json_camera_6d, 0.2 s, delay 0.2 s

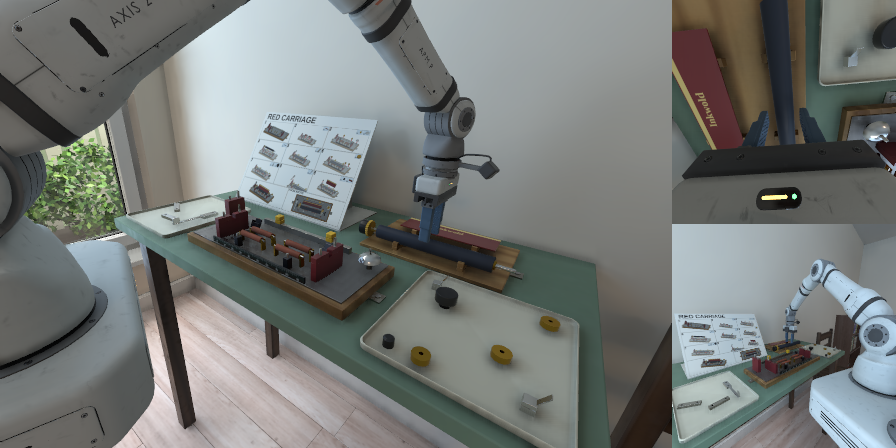R 194 16 639, -4 93 37, -60 27 -75, 44. Base. Camera 307, 4 -93 -37
{"arm": {"position": [0.194, 0.016, 0.639], "rotation": [0.798, 0.257, -0.546, -0.601, 0.273, -0.751], "gripper": 0.044}, "base": [0.000, 0.000, 0.000]}

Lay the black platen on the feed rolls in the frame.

{"arm": {"position": [0.193, 0.025, 0.642], "rotation": [0.801, 0.254, -0.543, -0.598, 0.280, -0.751], "gripper": 0.044}, "base": [0.000, 0.000, 0.000]}
